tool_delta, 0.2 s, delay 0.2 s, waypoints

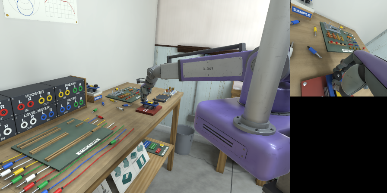R 12 404 1130, -1 100 -1, -30 0 95, 15, tips 14 33 121, 25 63 123, 5 63 123, -8 28 65, -17 31 56. Base. Camera 466, 2 32 95, 100 -5 0

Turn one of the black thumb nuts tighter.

R500500500499499552486t506523491i496486496m500488495r500500500l500500501 B500500500
